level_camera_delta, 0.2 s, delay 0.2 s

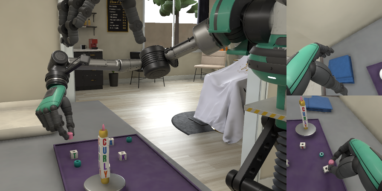R -201 258 742, 37 92 -10, -30 2 -95, 2, tips 15 35 124, 16 60 125, 7 44 71, -10 40 63, -21 39 56. L -55 2 439, 0 100 0, 84 0 53, 96, tips 15 12 123, 21 -106 124, 4 -106 125, -13 -107 122, -28 -104 102. Camera 337, 0 20 98, 100 0 0

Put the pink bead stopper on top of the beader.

R535462448499536500498t501512497i502489497m500500496r500501496l500501497 L500500500
